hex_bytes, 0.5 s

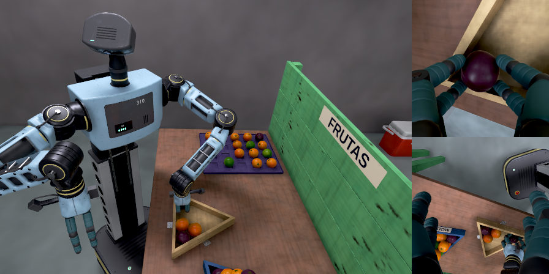R -277 605 411, 0 100 0, -44 0 90, 112, tips 19 -66 131, 19 66 131, -19 66 131, -19 -66 131. L -31 878 727, 1 94 35, 14 34 -93, 34, tips 19 25 131, 19 -25 131, -19 -25 131, -19 25 131. Base. Camera 928, 5 58 81, 100 -8 0

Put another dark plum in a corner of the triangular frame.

8008008008008008000008008008008008008008008008008008008008008008008008008009C180287D80F80076881A80075C81C80089B816800800800
